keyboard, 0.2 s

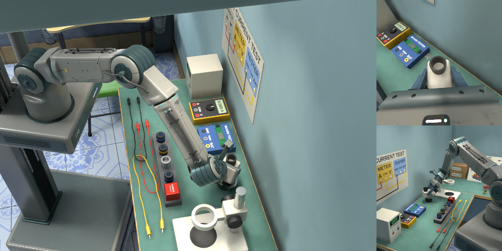R 142 1165 836, 38 71 59, 84 0 -54, 56. Camera 2056, 1 75 66, 100 -1 0

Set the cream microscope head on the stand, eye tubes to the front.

> a6 r27 s14 e4 x16
